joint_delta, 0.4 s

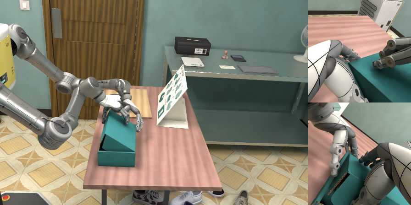R joints 50 13 -68 99 9 -94 83, 608 77 134, 8 0 -100, 100 -3 8, 104, tips 9 -9 133, 25 111 135, 6 112 135, -12 113 132. L joints 31 23 -20 86 62 -68 28, 672 108 89, -32 -64 -70, -95 27 19, 104, tips 9 10 132, 24 -109 135, 6 -113 135, -11 -113 132. Torso joints 809. Base. Camera 666 -1244 922, 9 89 -45, 99 -6 8

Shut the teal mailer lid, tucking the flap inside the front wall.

R491506466492442525529497t500503501i500501499m500500500r500500500 L493498500501500509488487t501495501i499512502m500500500r500499499 B500500500
